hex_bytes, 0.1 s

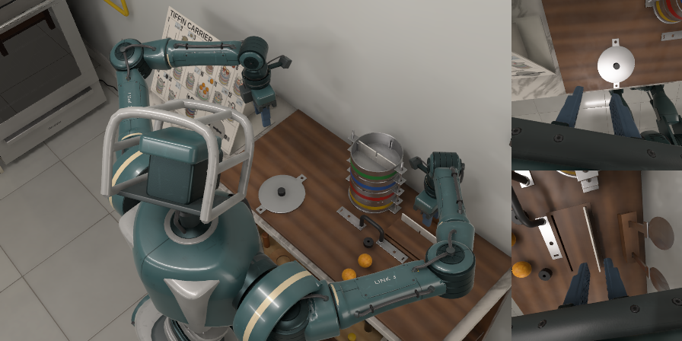R 312 1267 814, 0 100 0, 74 0 67, 22. L -94 1104 1047, 1 100 0, 37 -1 -93, 40. Base. Camera 1378, -8 78 62, 99 10 0

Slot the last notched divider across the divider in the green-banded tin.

80580183E7F780180DCC5800800800800800800A3D800800800
